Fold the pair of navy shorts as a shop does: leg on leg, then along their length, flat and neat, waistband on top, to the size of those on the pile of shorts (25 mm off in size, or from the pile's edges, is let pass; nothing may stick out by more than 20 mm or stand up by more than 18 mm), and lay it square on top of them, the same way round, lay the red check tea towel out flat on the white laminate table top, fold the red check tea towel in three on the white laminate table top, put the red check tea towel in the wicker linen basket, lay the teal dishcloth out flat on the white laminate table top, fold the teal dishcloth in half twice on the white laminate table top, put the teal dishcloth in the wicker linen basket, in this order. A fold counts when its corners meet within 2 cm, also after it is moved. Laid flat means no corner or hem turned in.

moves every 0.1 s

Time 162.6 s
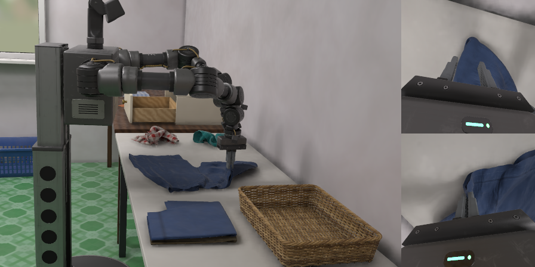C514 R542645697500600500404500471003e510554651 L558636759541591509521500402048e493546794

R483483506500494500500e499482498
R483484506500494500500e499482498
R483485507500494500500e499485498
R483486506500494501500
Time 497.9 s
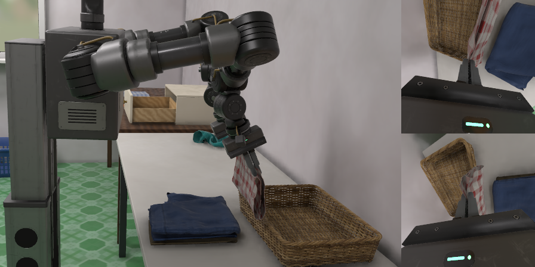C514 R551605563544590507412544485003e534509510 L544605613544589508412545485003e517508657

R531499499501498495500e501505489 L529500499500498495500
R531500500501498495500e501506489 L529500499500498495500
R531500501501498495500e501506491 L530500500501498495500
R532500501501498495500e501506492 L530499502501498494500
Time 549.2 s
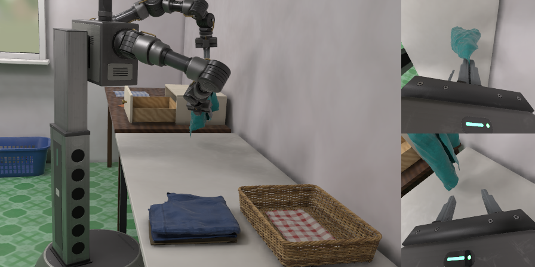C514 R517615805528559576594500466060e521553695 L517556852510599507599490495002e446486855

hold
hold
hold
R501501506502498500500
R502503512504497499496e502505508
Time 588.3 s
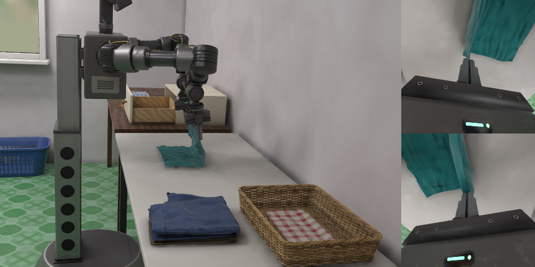C514 R512633753516599504596484521002e511538697 L497632825516599502404516479002e478536877

R484506496500500497500 L483507496500499497500
R483508496500500496500 L482508496500499496500
R482510496501500496500 L481510496499500496500
R482511495501500496500e502510507 L480511495499500495500
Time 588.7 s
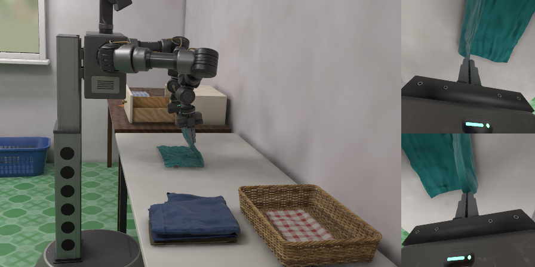C514 R504637751522597505595478521002e511541698 L488637823522597501405522478002e479540875

R482512495501500496500e503510510 L480511495499500495500
R482513496501500495500e503513514 L480512495500500495500
R482514496501500496500e502516515 L481515495500500496500
R482516496501500496500e503518518 L481516495500500496500
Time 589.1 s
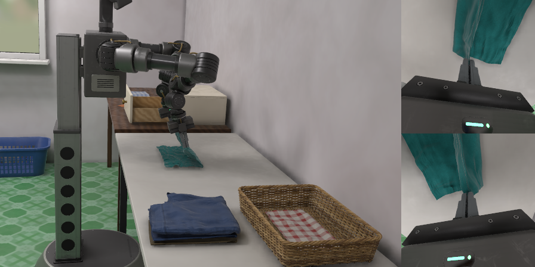C514 R496643749528596506594471521002e512546704 L480643821529596500407528478002e481545870

R482518495501500497500e502516522 L481518495499500496500e504514479
R485516497501499497500e501509526 L483517495499500496500e505507474
R485518496500500497500 L483519496500499497500e505513473
R486518496500500497500 L485517496500499497500e502519476
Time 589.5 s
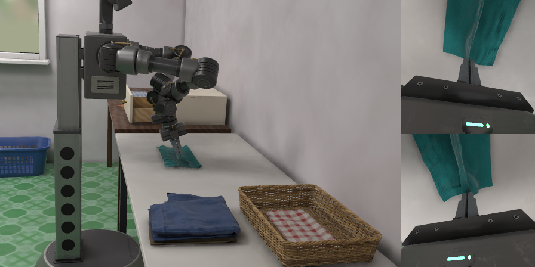C514 R490649748532594507592467521002e513553714 L473649819534594500408533477002e483551860

R486517497501500497500 L485517496500500497500e502521478
R487515498501500497500e498518529 L486516496500500497500e501520480
R488514497e496510533 L487514497499500498500e498517482
R490512497 L488512498499500498500e499516485
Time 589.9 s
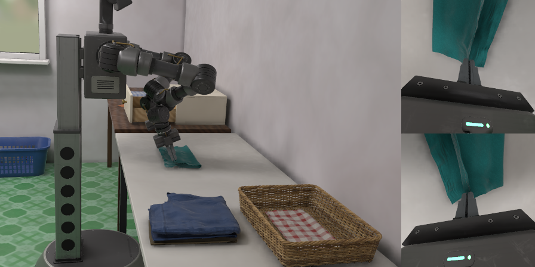C514 R484657746536593508591463520002e512560725 L467657817538593499410536476002e483560852

R491510498500500499500 L490510498e499513486
R493508499 L492508498500500499500
R496505499 L495505499
hold
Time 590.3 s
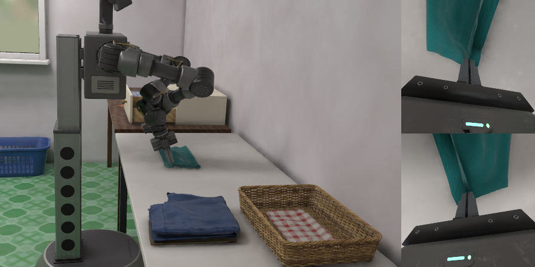C514 R482659746536593508591463520002e510564732 L464659817539592498410537476002e482564847

hold
hold
R498502499499500501500 L499502499500500502500
R496504498499500503505 L498503497500500504510
R496504498499500505500 L497503497500500505505
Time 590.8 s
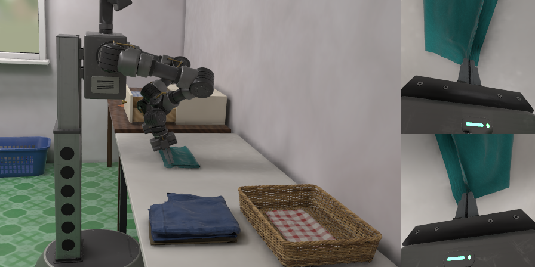C514 R481660746534594507591465521004e510565729 L463660816536593498409535476002e482565849

R497503498499500506506 L497502498500501506509
R497501499499500506500 L496502498500501506500
R497500500499500506508 L496501499500500506517
R497500500499500506500 L496501500500500506500
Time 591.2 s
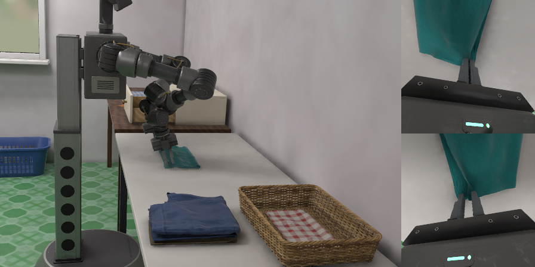C514 R480661745526596506594473521018e511564717 L462661816528596499406527477002e481564854

R498501500499500506508e498501478 L497500499499500506524
R498501500499500506500e498503478 L496501499499501507500
R498501499498500506504e499503481 L496501499500501507504
R497501499498500506500 L496501499500500507500
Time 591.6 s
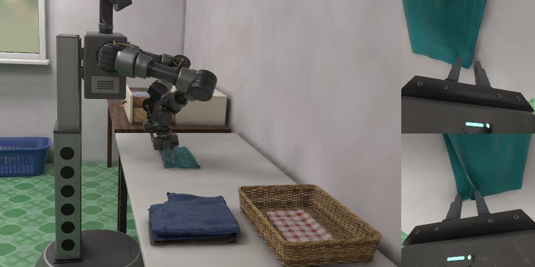C514 R479661745519598504596481522030e511565709 L460661815520598498404519478030e481564860

R496501499499500506500 L496500499500500506503
R495501499499500506500 L496501499501500506500
R494501499499500506505 L495502499501500506503
R494501499499500506500 L494502498501501506500
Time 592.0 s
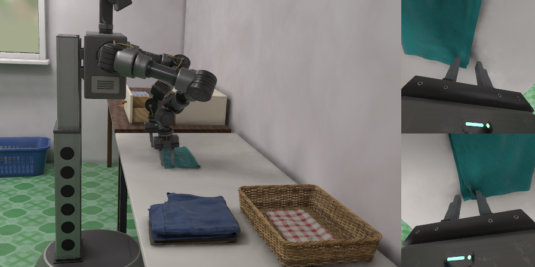C514 R477662745509600502597491522035e510565705 L459662815509600499403509478036e481563861

R493501499499500505500 L494501499501500506500
R490501498499500504500 L492500499501500505500
R488501497 L490500498
R485500496 L488500497
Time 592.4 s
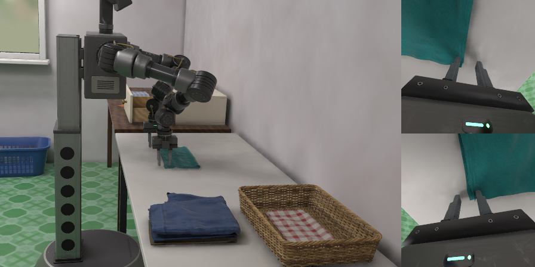C514 R474662744503600501597497522035e510565704 L456662815503600500402503478036e481564860

R483500496500500501500 L487500497499500501500
R486500497 L489500498
R490500498 L492500498
R495497499 L496498499
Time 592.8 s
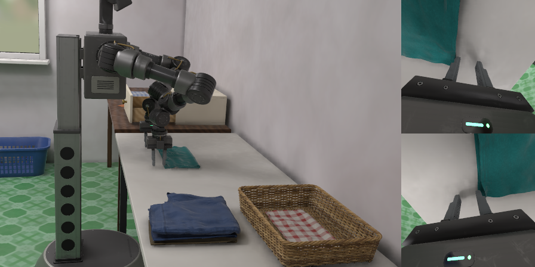C514 R467662743502600501597498522035e510568707 L451662813502600499402502478036e481565858

R498494499499500500503 L499494500501500500503
R500489499 L500489500
R501485500500500499504 L501485500500500499500
R501481501 L501481500
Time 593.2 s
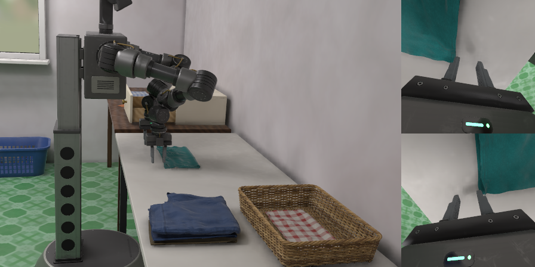C514 R467659742502600500597498522039e511564709 L450659813502600500402502478039e482562857

R500480500 L501480501
R500481500 L502481501
R497485503e506468524 L502484500
R499487502e504440552 L502486500
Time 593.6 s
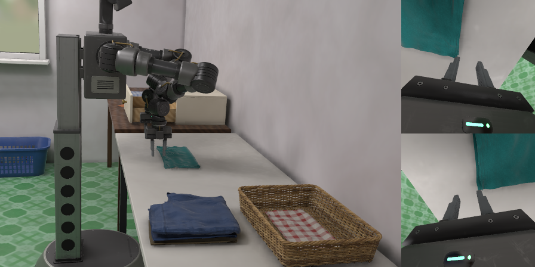C514 R466651743503600501598497522039e513555715 L451650813503600500402503478039e483554857

R503490499500500499500e500442547 L501491501500500499500
R503494498 L499497502
hold
hold
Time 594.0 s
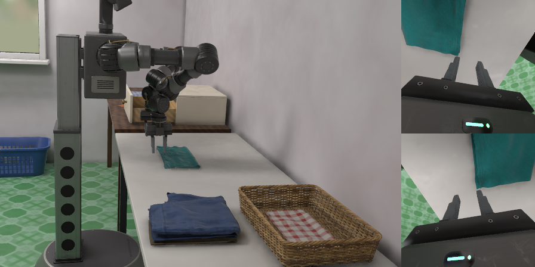C514 R467648743504600501597496522039e513540727 L451648814504600500402504478039e483552856

hold
hold
R499500503
R499500503 L500500501
